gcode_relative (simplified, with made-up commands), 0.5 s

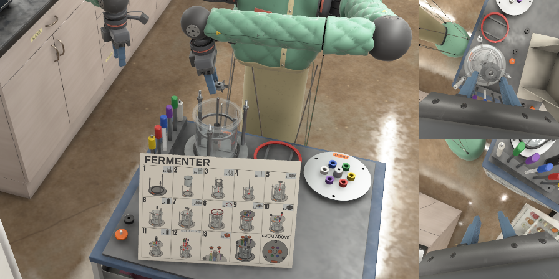R 554 -429 290, 0 0 -100, 78 63 0, 39. L 618 -112 303, -4 24 -97, 99 16 0, 48. Base. Camera 1897 184 1304, -71 -17 -68, -25 97 2

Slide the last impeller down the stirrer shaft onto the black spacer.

T1 G91 G1 X1.2 Y0.5 Z-0.4
T2 G91 G1 X-10.9 Y-1.9 Z-33.2 A0.2 B0.3 C-9.7 S37.9
